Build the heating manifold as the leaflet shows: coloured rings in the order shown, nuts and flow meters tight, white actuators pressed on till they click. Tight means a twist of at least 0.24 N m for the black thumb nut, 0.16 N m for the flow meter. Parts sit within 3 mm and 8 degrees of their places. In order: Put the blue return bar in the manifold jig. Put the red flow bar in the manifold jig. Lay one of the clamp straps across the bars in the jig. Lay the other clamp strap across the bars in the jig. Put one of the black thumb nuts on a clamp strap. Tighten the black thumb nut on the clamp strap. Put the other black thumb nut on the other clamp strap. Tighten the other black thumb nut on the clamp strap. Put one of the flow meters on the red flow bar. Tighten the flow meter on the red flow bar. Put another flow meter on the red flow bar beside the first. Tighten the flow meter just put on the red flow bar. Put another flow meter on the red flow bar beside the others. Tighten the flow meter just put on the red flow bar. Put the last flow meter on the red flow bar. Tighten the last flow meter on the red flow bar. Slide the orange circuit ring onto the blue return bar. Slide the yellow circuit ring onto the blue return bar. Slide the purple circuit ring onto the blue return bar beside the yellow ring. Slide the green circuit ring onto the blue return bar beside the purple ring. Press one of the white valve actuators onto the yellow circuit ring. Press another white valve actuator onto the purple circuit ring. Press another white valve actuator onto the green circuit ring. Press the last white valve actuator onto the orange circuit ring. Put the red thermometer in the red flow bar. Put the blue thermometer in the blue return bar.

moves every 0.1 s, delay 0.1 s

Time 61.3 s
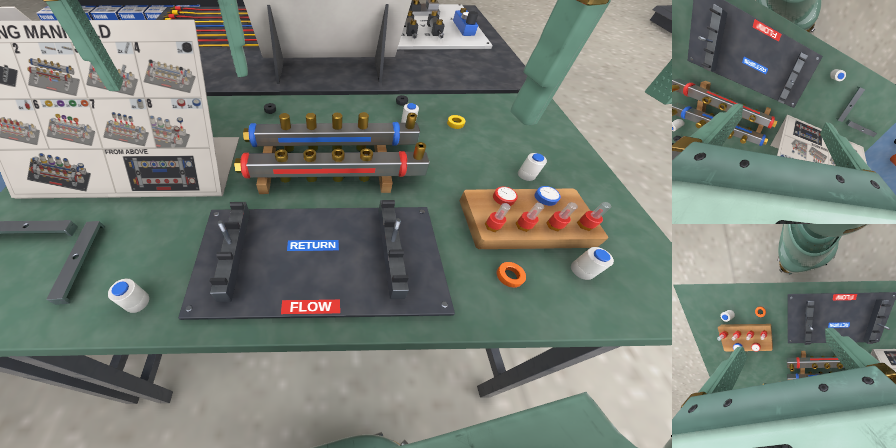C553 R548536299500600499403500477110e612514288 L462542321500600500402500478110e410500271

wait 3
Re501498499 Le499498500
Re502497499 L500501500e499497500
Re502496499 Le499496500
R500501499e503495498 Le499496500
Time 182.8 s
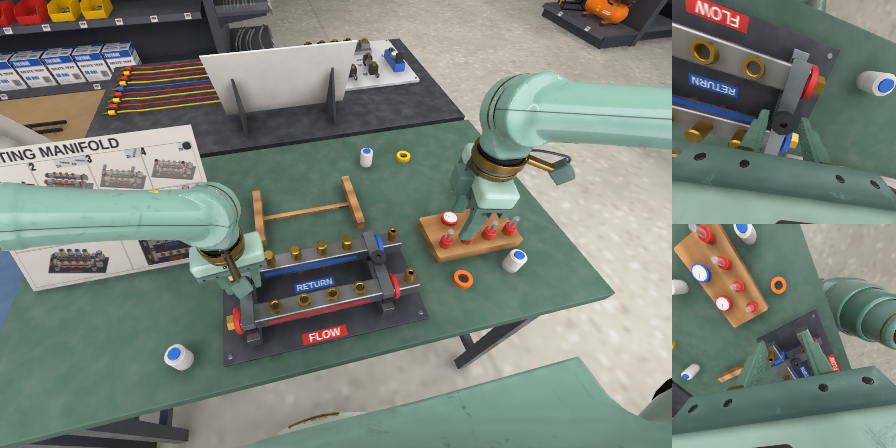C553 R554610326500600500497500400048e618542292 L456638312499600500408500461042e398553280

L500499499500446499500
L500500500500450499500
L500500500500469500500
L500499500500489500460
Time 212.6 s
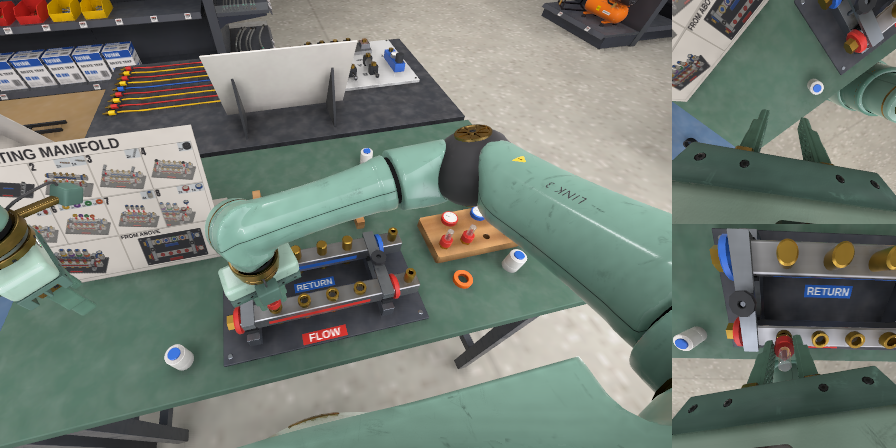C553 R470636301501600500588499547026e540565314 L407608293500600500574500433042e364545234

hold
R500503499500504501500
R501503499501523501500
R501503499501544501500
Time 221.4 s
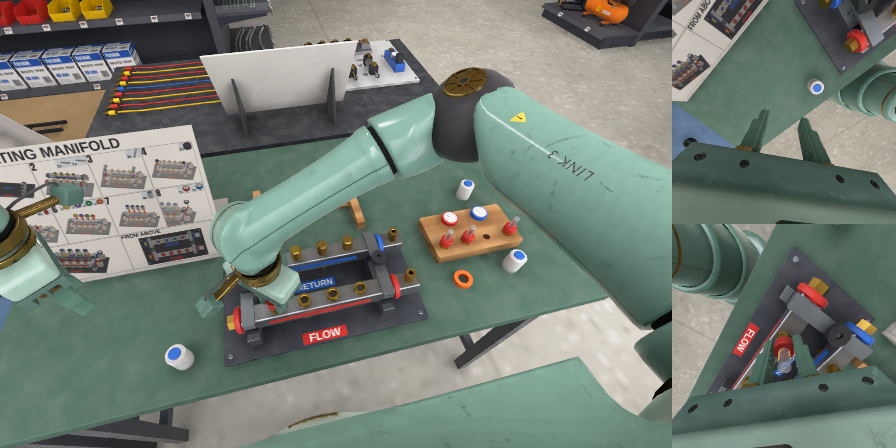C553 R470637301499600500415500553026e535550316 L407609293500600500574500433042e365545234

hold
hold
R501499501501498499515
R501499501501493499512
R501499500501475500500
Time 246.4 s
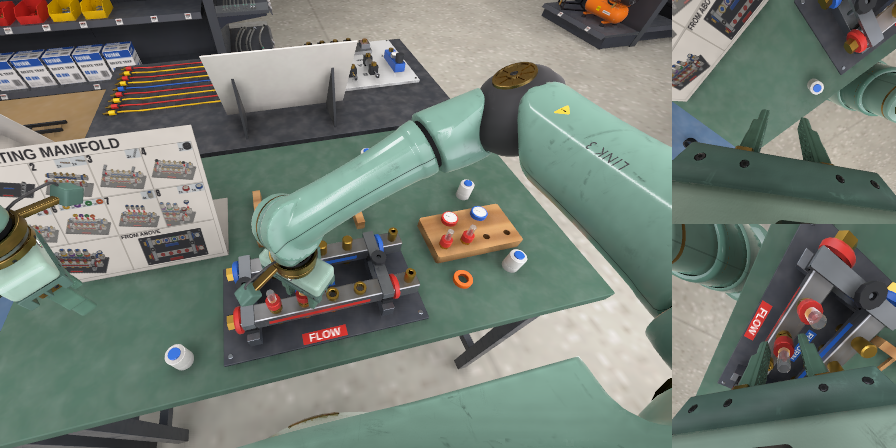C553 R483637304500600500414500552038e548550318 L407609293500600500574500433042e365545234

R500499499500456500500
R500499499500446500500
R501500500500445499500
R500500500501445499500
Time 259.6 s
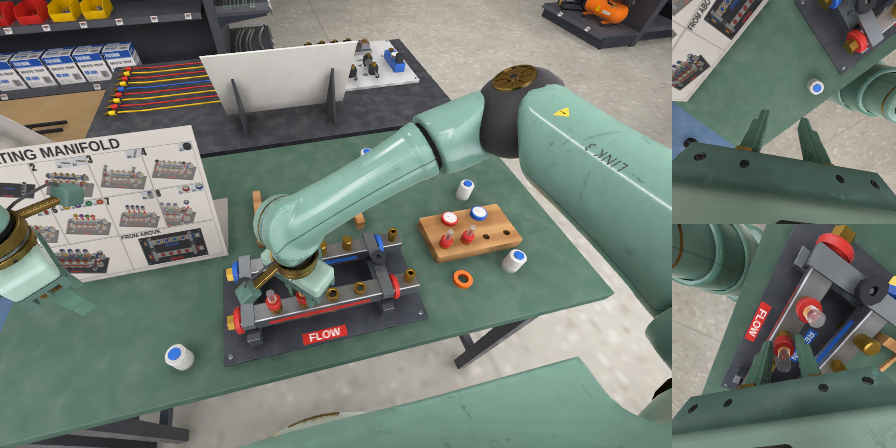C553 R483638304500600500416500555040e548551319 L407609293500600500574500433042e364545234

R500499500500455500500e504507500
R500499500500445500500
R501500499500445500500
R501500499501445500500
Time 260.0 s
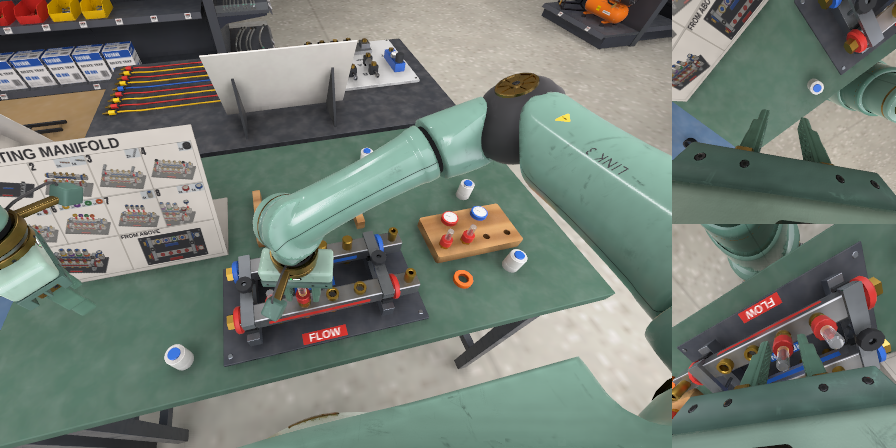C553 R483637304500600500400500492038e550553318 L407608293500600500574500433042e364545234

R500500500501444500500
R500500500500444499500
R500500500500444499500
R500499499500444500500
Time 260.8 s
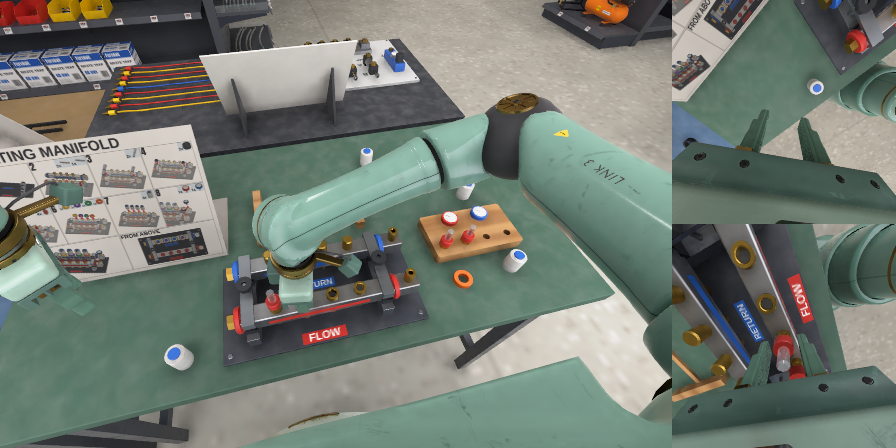C553 R483637304500600500517500401038e552558318 L407608293500600500574500433042e364545234

R500500500500444500500
R501500500500444500500
R501500500500445500500
R500500500500445500500
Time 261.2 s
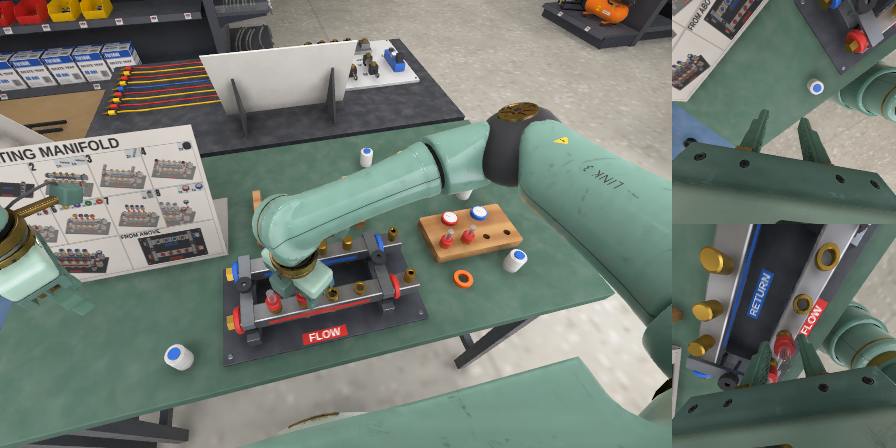C553 R483637304500600500584500446038e553560317 L407608293500600500574500433042e365545234

R500499499500444500500
R500499500500444500500
R500500500501448500500
R500500500501467500500
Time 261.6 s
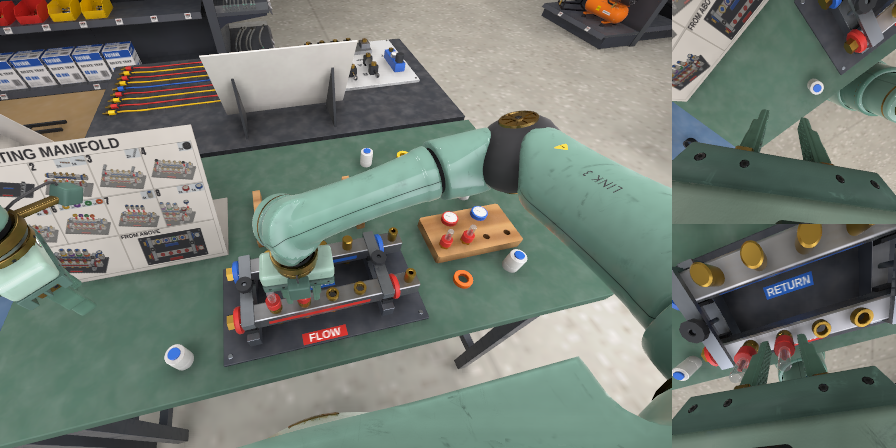C553 R483637304500600500597500525038e553562317 L407609293500600500574500433042e365545234

R500500499500488500462
R500500499500500500500
R500499500500507500500
R500499499500524500500
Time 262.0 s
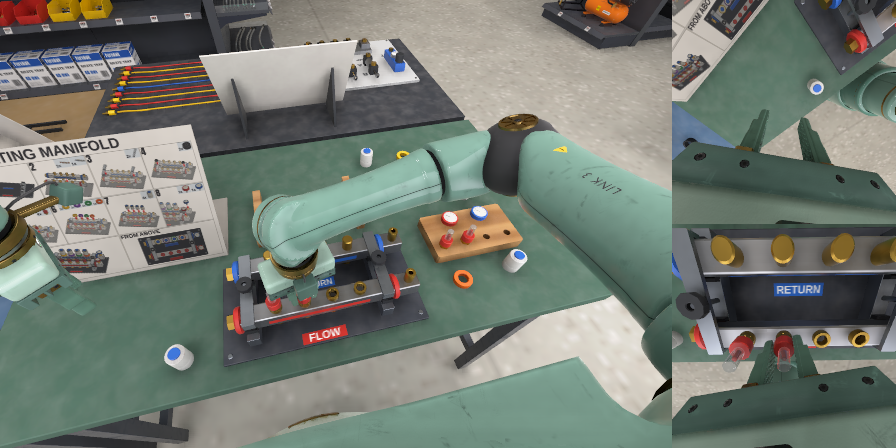C553 R483637304500600500591500542026e553563316 L407608293500600500574500433042e364545234

R500499499500542501500
R500499499500550501500
R500499499500551500500e499498500
R500499499500552500500
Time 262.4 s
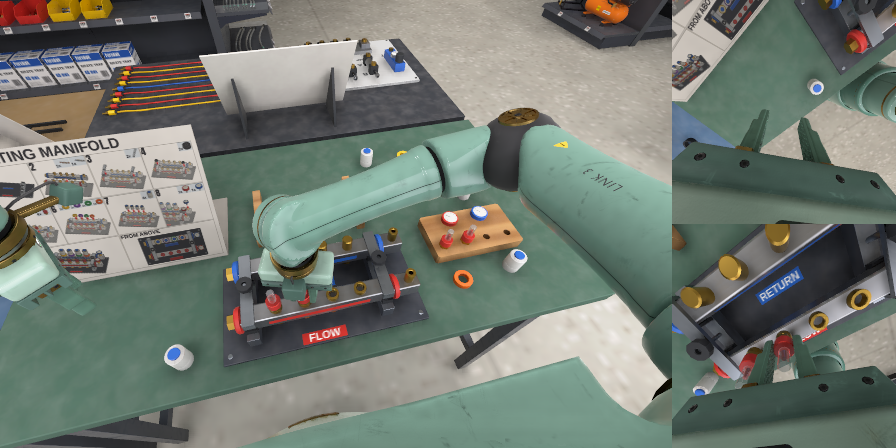C553 R484637304500600500599500483026e553562317 L407609293500600500574500433042e364545234

R500499499500553501500
R499499499500552501500
R499499499500551500500
R499499499501552501500
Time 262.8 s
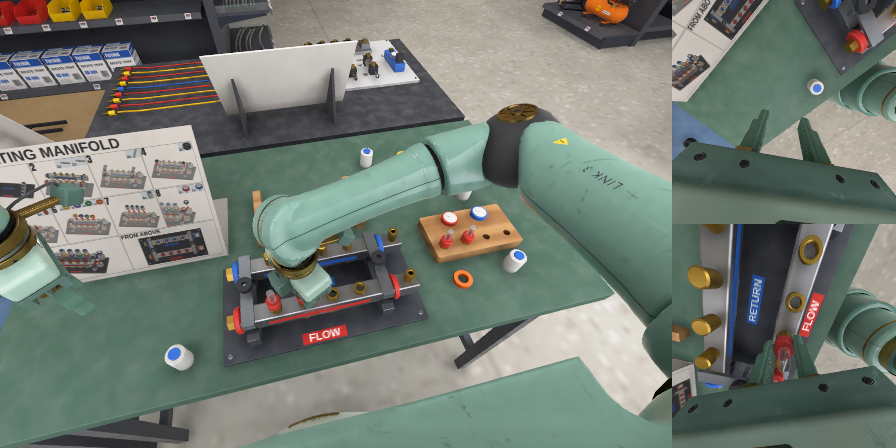C553 R484638304500600500558500419026e552561317 L407609293500600500574500433042e364545234

R499499500501552501500
R499499500501551500500
R499499500501552501500
R499499500501552501500
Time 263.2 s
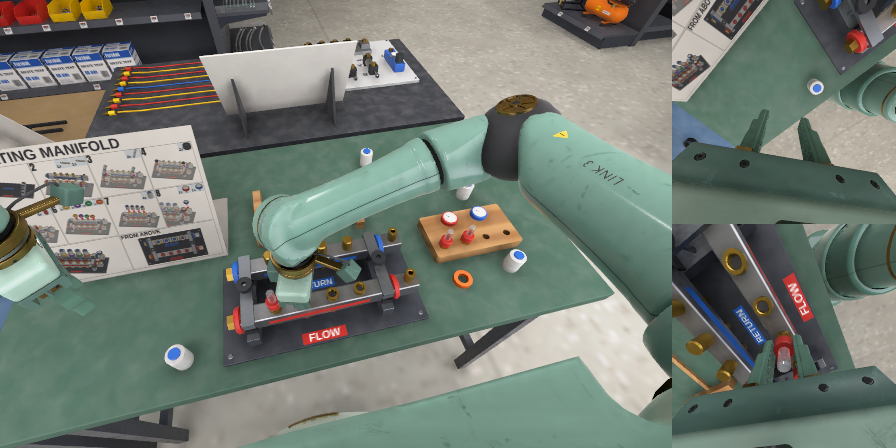C553 R483638304500600499486500401026e551558318 L407609293500600500574500433042e364545234

R499499500501552500500
R499500500501551500500
R499500500501552500500
R500500500501552500500
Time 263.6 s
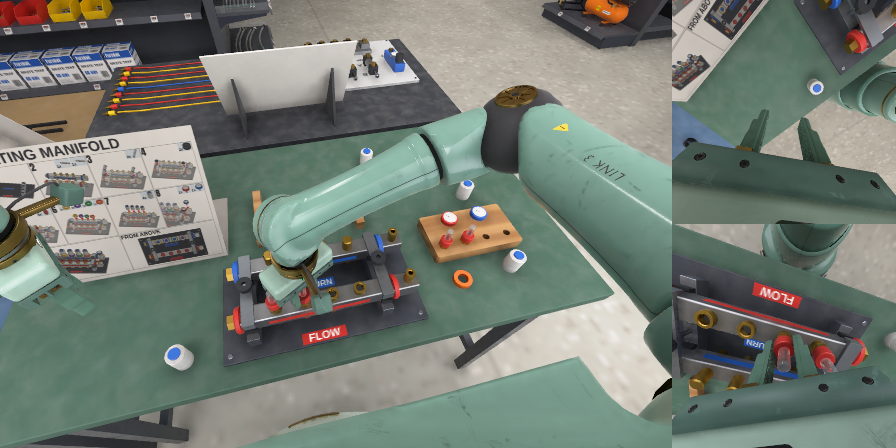C553 R483638304500600499421500439026e550556318 L407609293500600500574500433042e364545234

R500499500501549500500
R500499500501532500500
R500499500500513500500
hold
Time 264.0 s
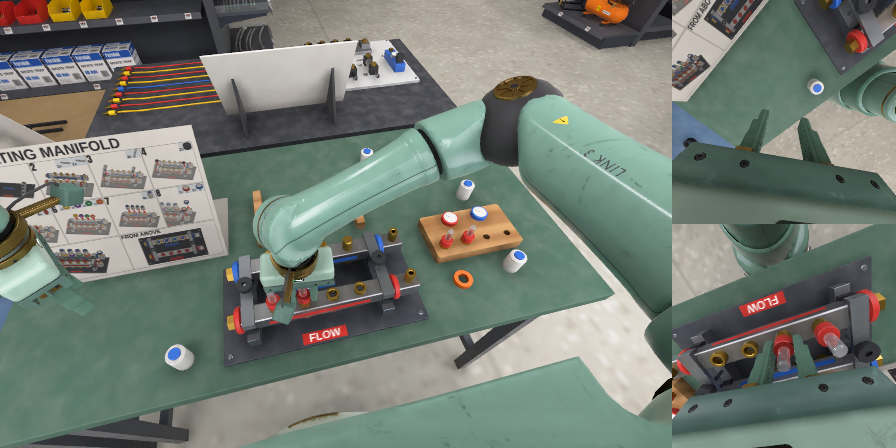C553 R484638304500600500401500488026e550553318 L407609293500600500574500433042e365545234

hold
R500499499500502500514
R500499499500502500513
hold
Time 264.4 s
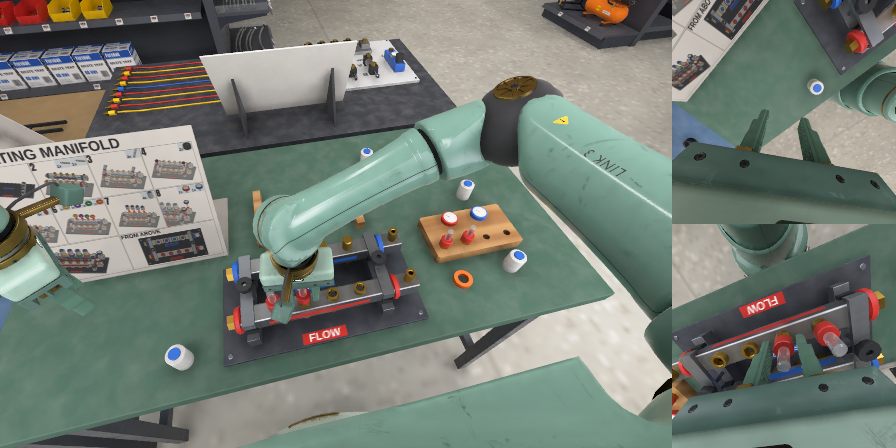C553 R483638304500600500401500489039e550553318 L407609293500600500574500433042e365545234

R500500500
hold
hold
hold
R501489500
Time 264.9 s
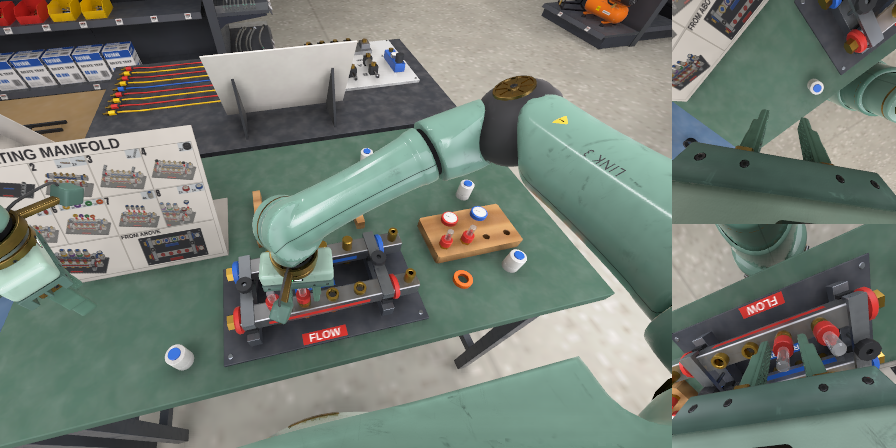C553 R483638304500600500400500490038e549553318 L407609293500600500574500433042e365545234

R501477500500500500505
R505465502500498500500
R513459505500495500500
R528471513500492500500e534484502
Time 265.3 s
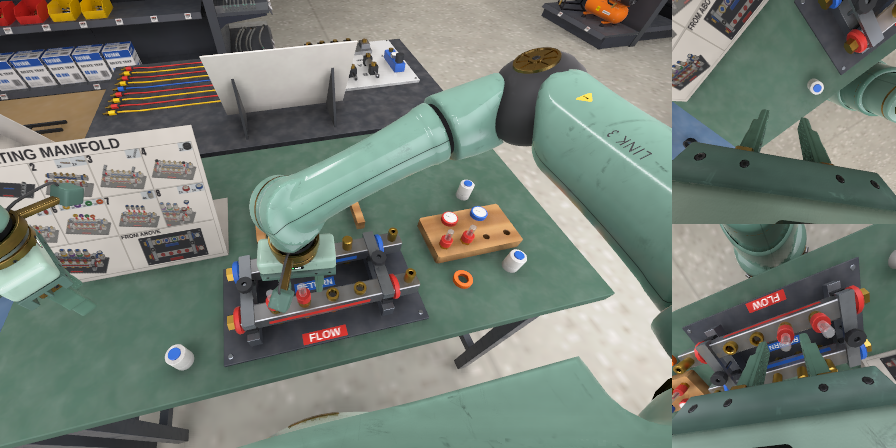C553 R485627305500600500401500488043e551547319 L407609293500600500574500433042e365545234

R542489520500490500500
R550501524499489500500
R551503524499489500500
R550503524500489499500
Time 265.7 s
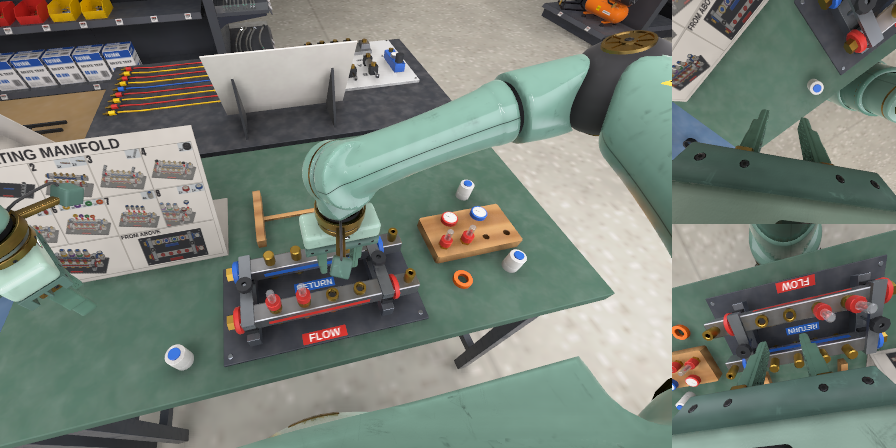C553 R502622314499600500403499474043e569543319 L407609293500600500574500433042e364545234

R549504524500489499500
R549504524500489499500
R549504524500490500500
R550503525500490500500
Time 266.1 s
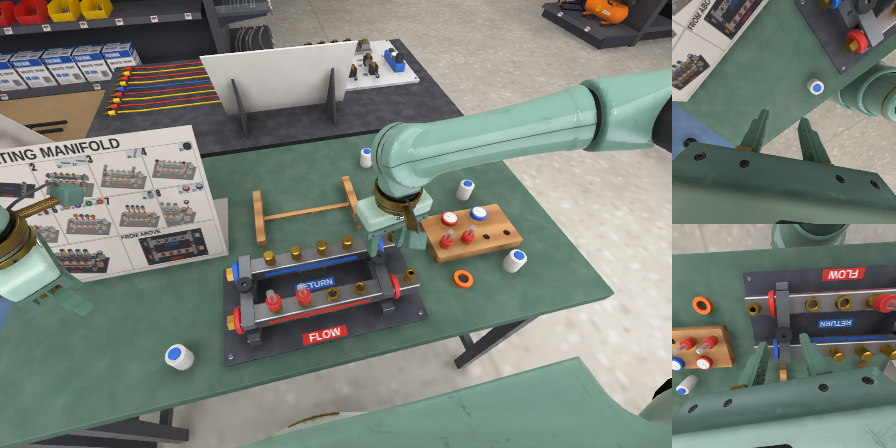C553 R524624325500600500409500458043e590545313 L407609293500600500574500433042e364545234

R550503525501490499500
R549504524501489499500
R549504525500489500500
R548506525500489500500
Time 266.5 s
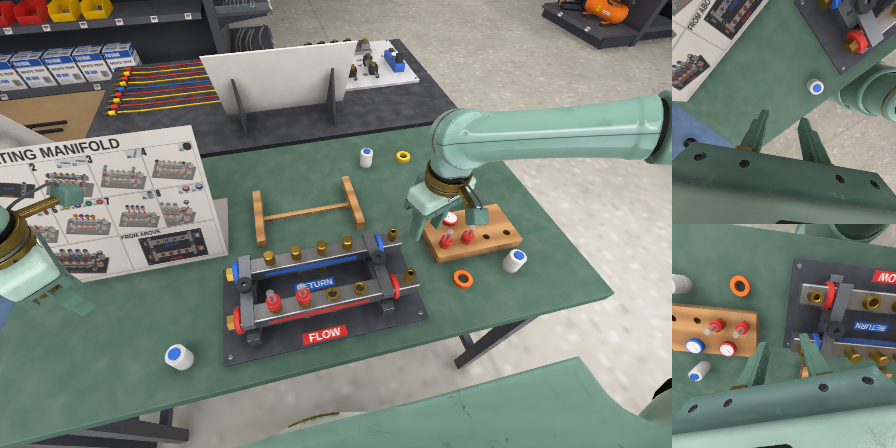C553 R546626335500600500417500445043e605546304 L407609293500600500574500433042e364545234

R546510523501490499500
R532517516501492499500
R517522509500494500500
R506517503500496500500
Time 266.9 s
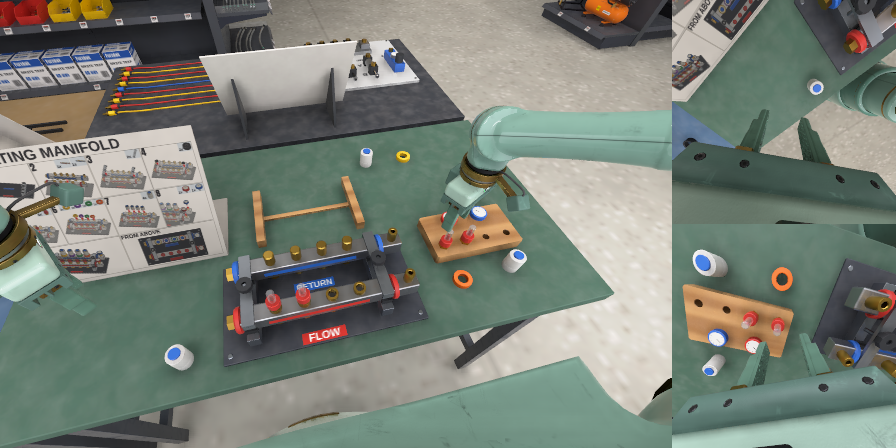C553 R562632344500600500425499434043e612548298 L407609293500600500574500433042e364545234

R502508501
hold
hold
hold
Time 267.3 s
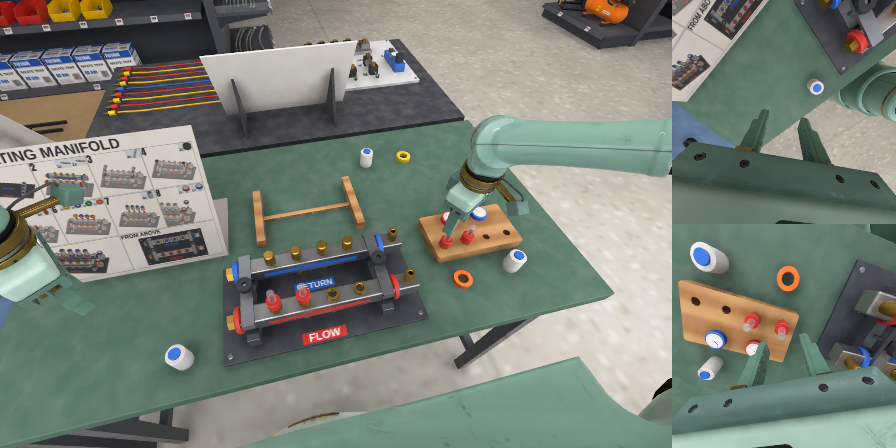C553 R563635344500600500426499432043e612550298 L407609293500600500574500433042e364545234

hold
hold
R501512501
R502525503501500499500
R502531503
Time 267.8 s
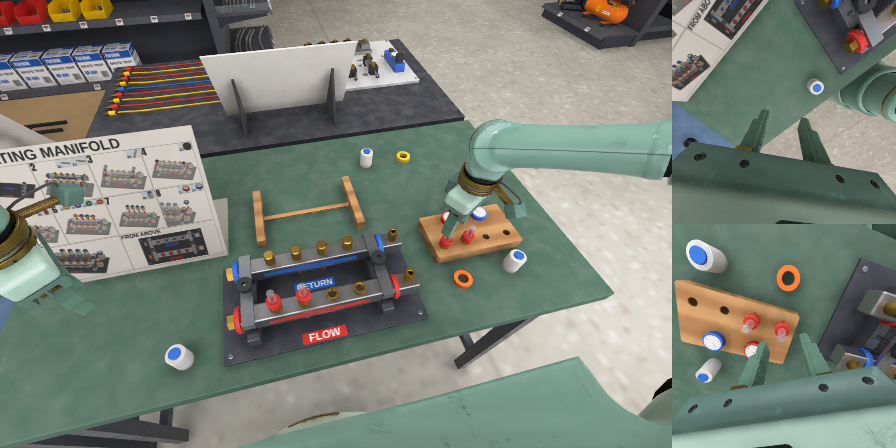C553 R563639345500600500426500432043e611551298 L407609293500600500574500433042e364545234

R501530501
R501525500
R500518500
R500510500
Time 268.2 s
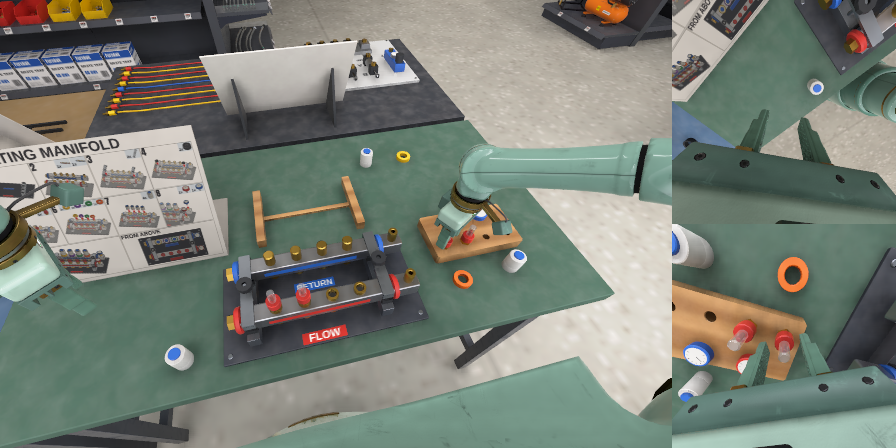C553 R564651345500600500426500432043e608557300 L407609293500600500574500433042e364545234

R500505500500500500460
R500501499500500500460
R500499499500500500468
hold
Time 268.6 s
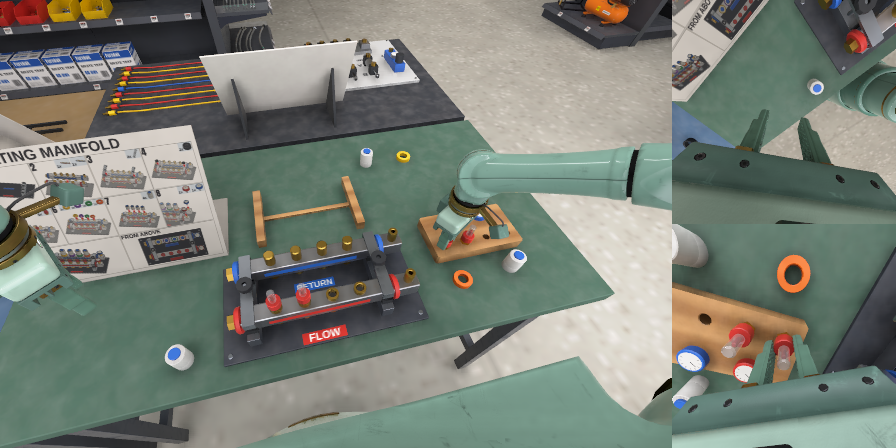C553 R564653345500600500426500432026e607559300 L407609293500600500574500433042e364545234

hold
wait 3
R500489499
R499477498500498500500
R492466495500493500500e507481499
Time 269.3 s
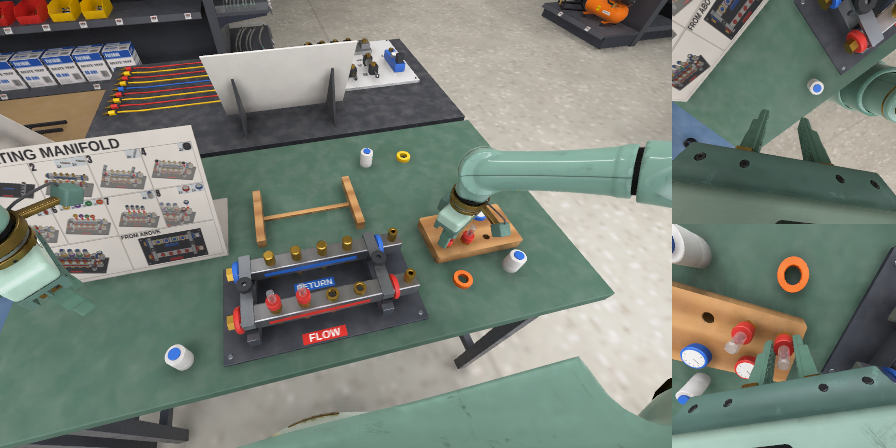C553 R563650345500600500427501432026e607558300 L407609293500600500574500433042e364545234

R483460490500489500500
R470466482500487500500
R460477476499486500500
R454485473499486499500
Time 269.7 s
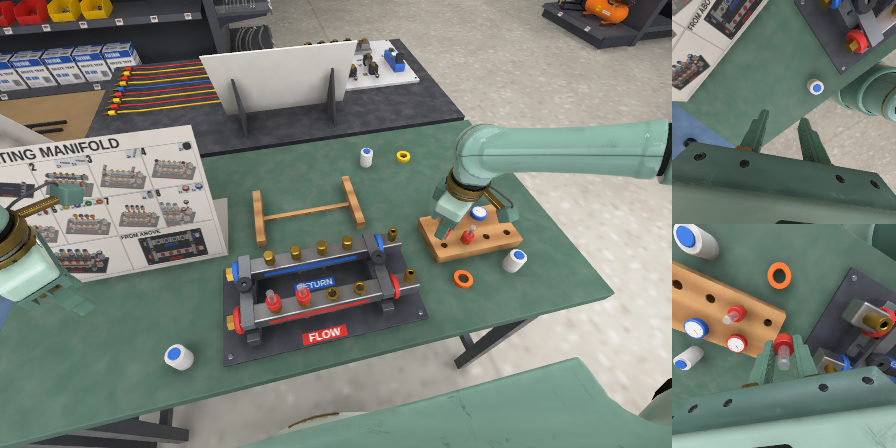C553 R554635340500600501439501421026e610551300 L407609293500600500574500433042e364545234

R453488473499486499500
R453489473500486500500
R454489473500486500500
R454489473500486500500
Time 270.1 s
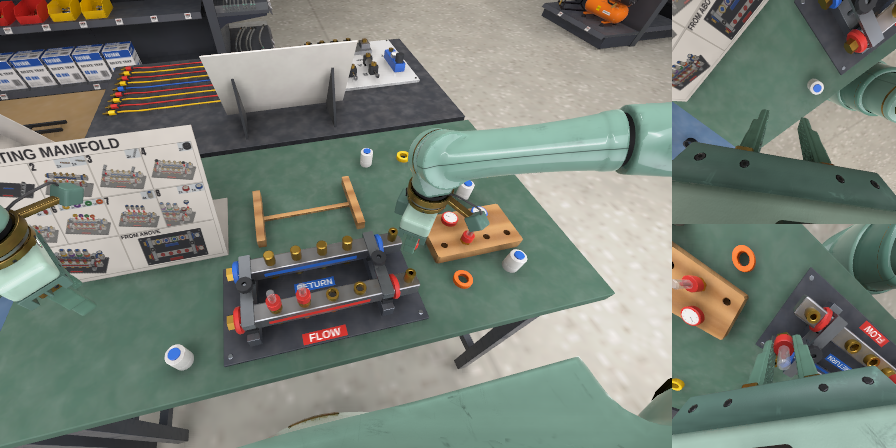C553 R534630328501600501456501410026e601550306 L407609293500600500574500433042e365545234

R454489473499486500500
R453489473499487500500
R453489473500486500500
R453491473500486500500
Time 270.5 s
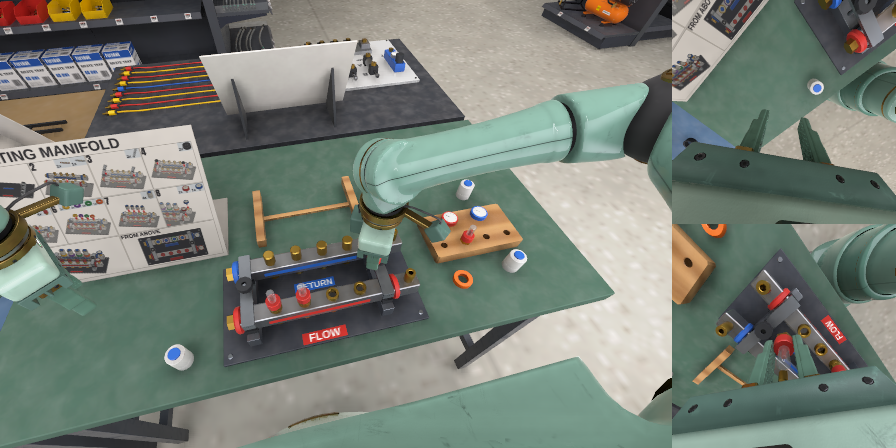C553 R514625317501600501476501403026e586549314 L407609293500600500574500433042e364545234

R457496475500487501500
R468508482500489501500
R483517490500492500500
R494515496500495500500
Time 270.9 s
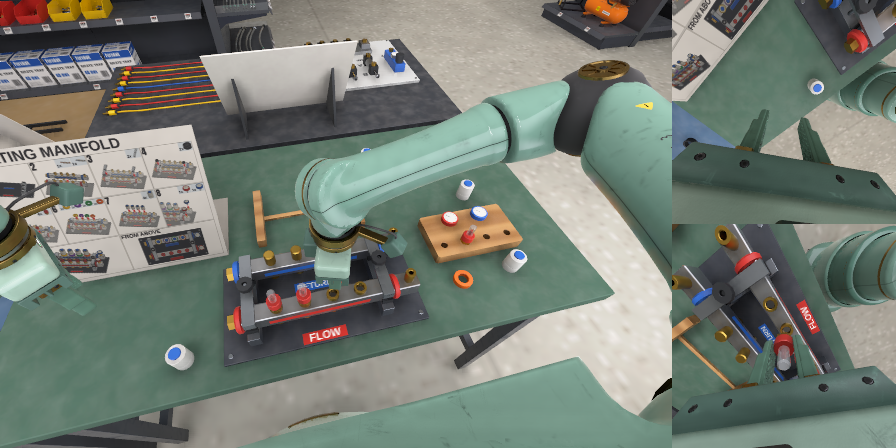C553 R498626308501600501493501400026e568550319 L407609293500600500574500433042e365545234

R499507499
R499502500500500501500
hold
hold
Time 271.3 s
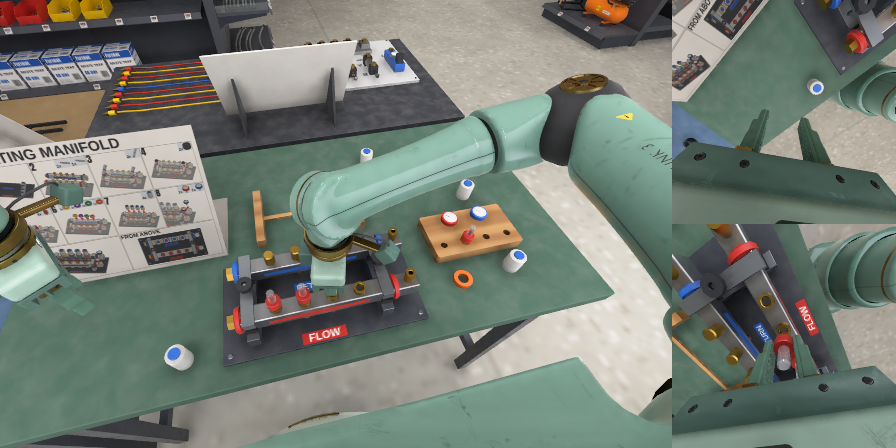C553 R496629307500600501496501400026e566553318 L407609293500600500574500433042e364545234

hold
R501500499
hold
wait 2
R501509500
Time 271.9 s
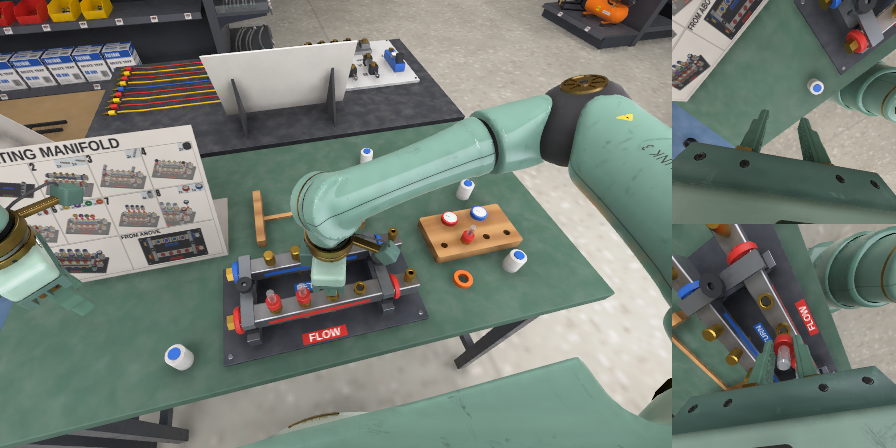C553 R497629307500600501496501400026e566553318 L407609293500600500574500433042e365545234

R502518501
R502518501
R501512500
R500506500
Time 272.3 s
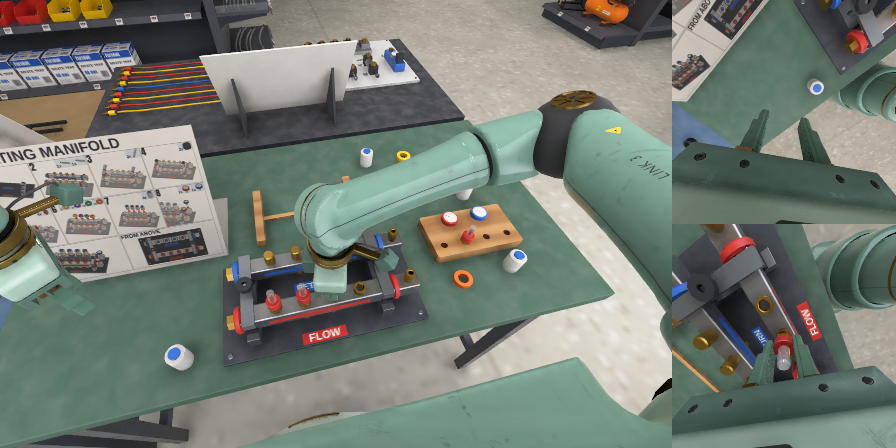C553 R497636307500600501496501400026e566557318 L407609293500600500574500433042e365545234

hold
R501502499
hold
R501502499500503499500
R501502499500520500500
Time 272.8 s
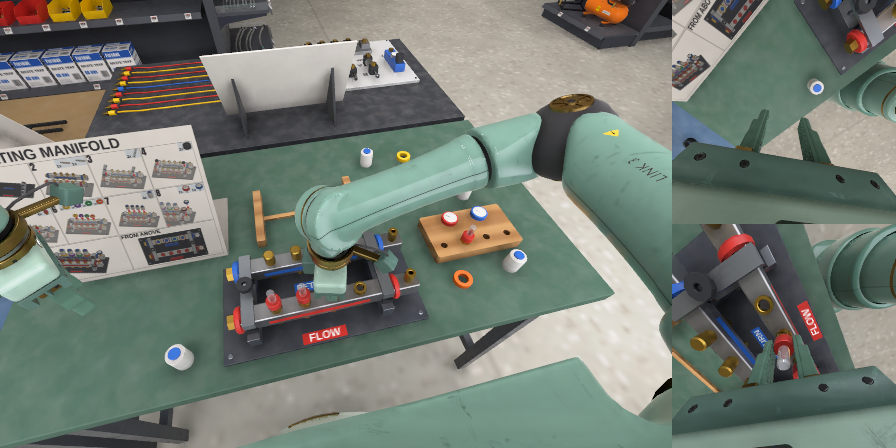C553 R497636307500600501496501400026e566558317 L407609293500600500574500433042e365545234

R501502499500538500500
R501502499500546500500
R501502499501548500500
R501502499501548500500
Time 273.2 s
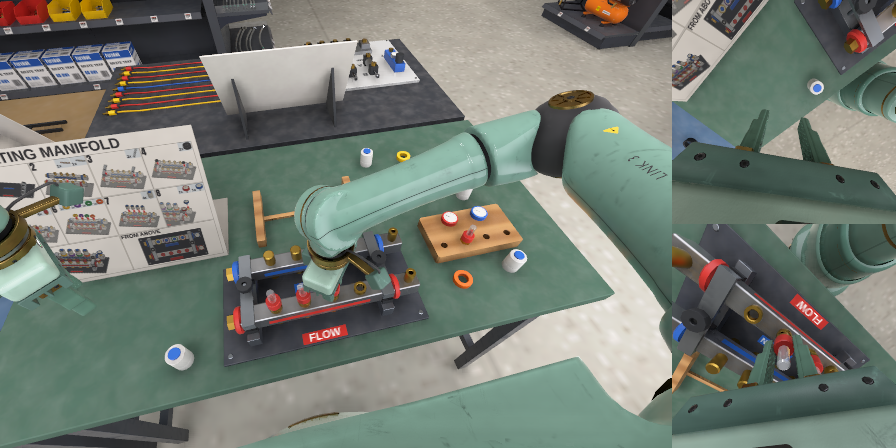C553 R497636307500600501452501412026e566557318 L407609293500600500574500433042e365545234

R501502499501549501500
R501502499501549501500
R501502499501549500500
R501502499500549500500
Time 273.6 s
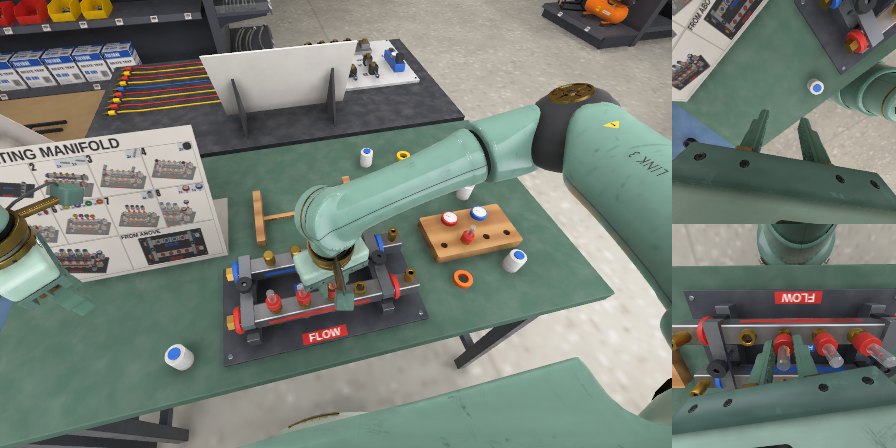C553 R497636308500600501407501464026e565555318 L407609293500600500574500433042e365545234

R501502499501548501500
R501502499501549501500
R501502499500545501500
R501502499500529501500
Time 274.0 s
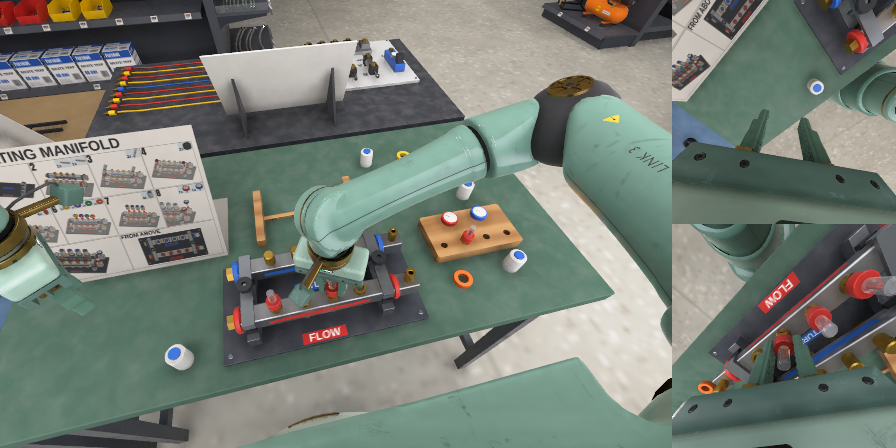C553 R497636308501600501406500534026e564553319 L407609293500600500574500433042e365545234

hold
hold
R501502499500501500500
hold
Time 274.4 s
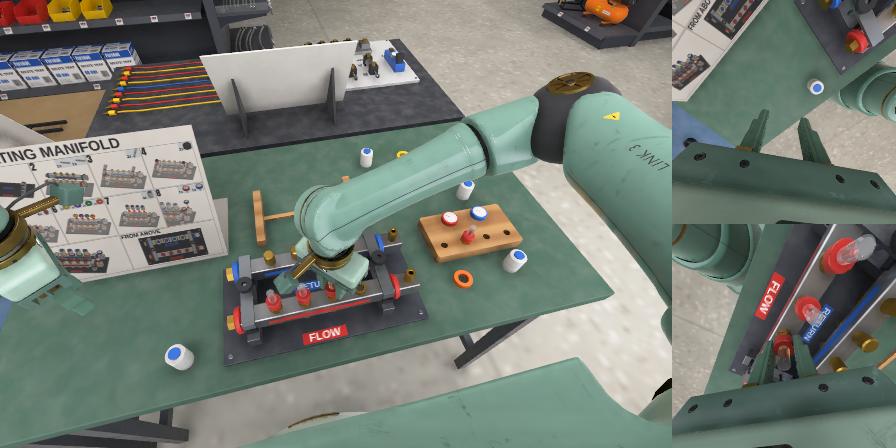C553 R497636308501600501418500557026e564553319 L407609293500600500574500433042e365545234

hold
R501502499500498500514
R501502499500493500512
R501501500500475500500
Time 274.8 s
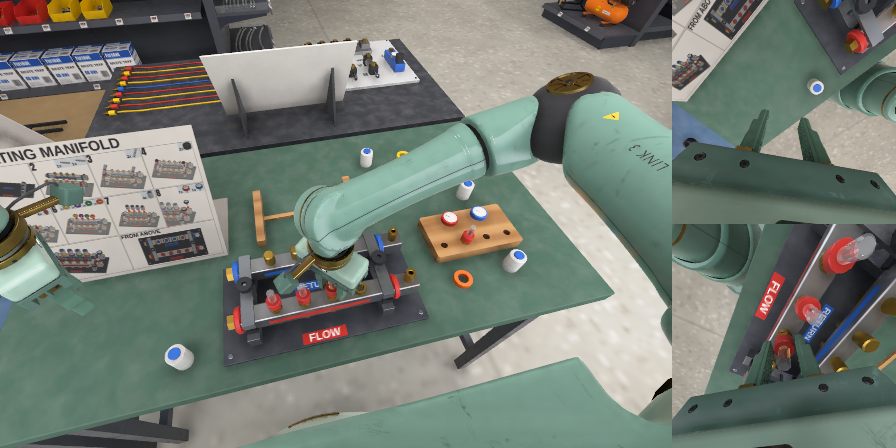C553 R497637307501600500417501556040e564553319 L407609293500600500574500433042e365545234

R500499500500456500500
R500499499500447500500
R500500499500445500500
R500500500500445499500
